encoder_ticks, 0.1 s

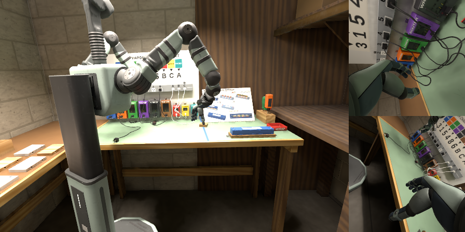R joints 143 29 -52 116 -54 -31 -99, 331 -380 175, 0 1 -100, 43 90 0, 76, tips 13 -5 104, 18 83 105, 3 84 105, -10 84 102. L joints 147 -11 23 122 53 -24 43, 408 240 239, -31 30 -90, -67 -74 -1, 38, tips 13 -14 105, 20 -64 106, 5 -65 105, -9 -34 55. Torso joints 829. Base. Camera -496 -771 447, 81 53 -25, 54 -84 -5
3674,2373,1457,3371,1434,1697,926,76,13,-5,104,18,83,105,3,84,105,-10,84,102,3722,1923,2315,3437,2652,1775,2532,38,13,-14,105,20,-64,106,5,-65,105,-9,-34,55,829,0,0,2048

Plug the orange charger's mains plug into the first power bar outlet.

3674,2373,1458,3371,1435,1697,927,76,13,-5,104,18,83,105,3,84,105,-10,84,102,3694,1914,2340,3421,2670,1699,2642,38,13,-14,105,20,-65,106,5,-65,105,-9,-34,55,829,0,0,2048
